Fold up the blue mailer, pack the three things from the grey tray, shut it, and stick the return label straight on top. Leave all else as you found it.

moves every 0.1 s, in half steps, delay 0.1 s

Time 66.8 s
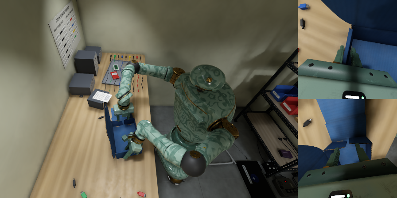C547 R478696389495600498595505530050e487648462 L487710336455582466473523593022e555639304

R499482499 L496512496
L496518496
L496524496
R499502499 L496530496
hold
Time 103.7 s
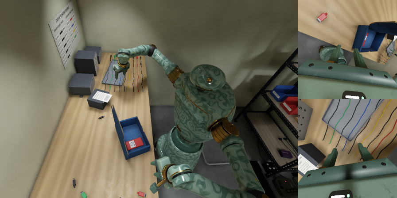C547 R461686486483597517572500569064e520650526 L524683313467586540465450579040e611650274

R466500621504530501500
R464500619504530501500
R464502619503530500500
R466512618501530501500
R467524616503528503500
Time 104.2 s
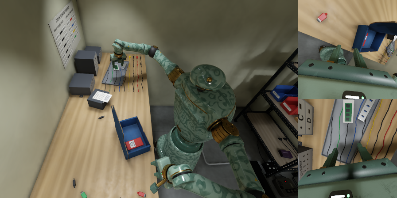C547 R452687518490597520589500546061e523654528 L524683313467586540465450579040e611650274

R467538613504528501500
R471542603504528501500
R482528565504518501500
R495508523
hold
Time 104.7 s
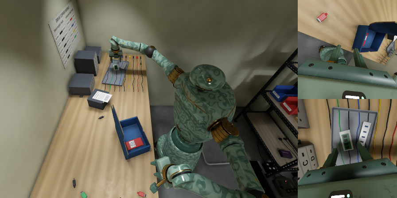C547 R445695544495597523597499524061e519653525 L524683313467586540465450579040e611650274

hold
R495528517e499502501
R491556530e494504497
R493564529
R495560523
